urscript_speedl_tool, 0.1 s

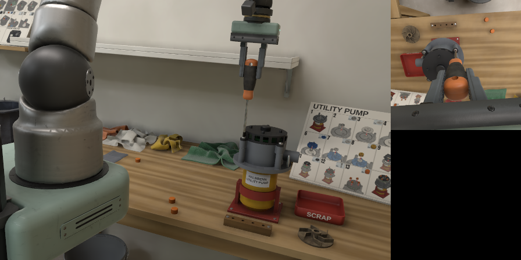R 142 61 838, -1 100 1, -95 -1 32, 31. Base. Camera 448, 2 25 97, 100 -7 0

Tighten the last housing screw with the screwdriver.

speedl(in_tool([0.000, 0.000, 0.000, 0.00, 0.00, 0.00]), a=5)
rq_move(205)
set_base([0.000, 0.000, 0.00])
